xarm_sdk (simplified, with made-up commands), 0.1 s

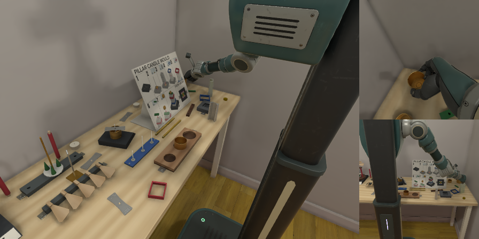R 542 -610 44, 72 1 -69, 1 -100 -1, 33, tips 15 12 124, 15 78 125, 6 44 72, -10 40 64, -21 39 58. Base. Camera 0 478 530, 38 -75 -55, -87 -48 5
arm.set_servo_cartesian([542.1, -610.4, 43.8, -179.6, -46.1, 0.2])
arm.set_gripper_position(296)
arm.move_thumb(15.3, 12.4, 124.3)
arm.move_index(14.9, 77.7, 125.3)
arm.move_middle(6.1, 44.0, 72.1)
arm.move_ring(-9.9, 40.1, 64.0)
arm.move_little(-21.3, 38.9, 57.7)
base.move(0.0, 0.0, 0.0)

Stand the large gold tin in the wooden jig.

arm.set_servo_cartesian([542.3, -609.8, 46.6, -179.6, -46.0, 0.2])
arm.set_gripper_position(161)
arm.move_thumb(15.3, 24.5, 123.4)
arm.move_index(16.0, 66.6, 124.4)
arm.move_middle(6.1, 44.0, 69.2)
arm.move_ring(-9.9, 40.1, 61.2)
arm.move_little(-20.3, 39.9, 54.8)
